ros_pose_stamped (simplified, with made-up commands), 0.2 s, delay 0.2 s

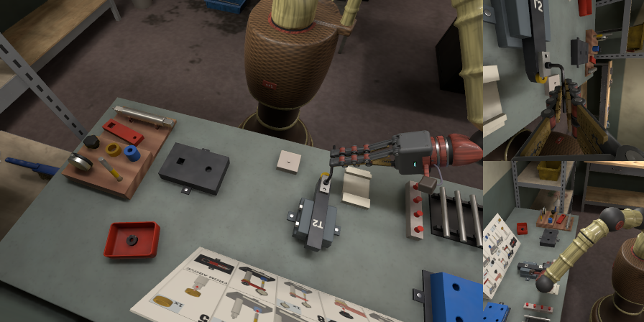R 569 333 115, 21 -85 -49, 9 -48 87, 5. Base. Camera 952 272 630, -45 -25 -86, -46 89 -1
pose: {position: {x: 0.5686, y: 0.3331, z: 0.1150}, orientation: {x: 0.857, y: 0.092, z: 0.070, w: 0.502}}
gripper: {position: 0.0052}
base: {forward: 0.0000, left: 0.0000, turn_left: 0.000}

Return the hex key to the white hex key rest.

pose: {position: {x: 0.5688, y: 0.3326, z: 0.1192}, orientation: {x: 0.858, y: 0.097, z: 0.069, w: 0.500}}
gripper: {position: 0.0000}
base: {forward: 0.0000, left: 0.0001, turn_left: 0.000}
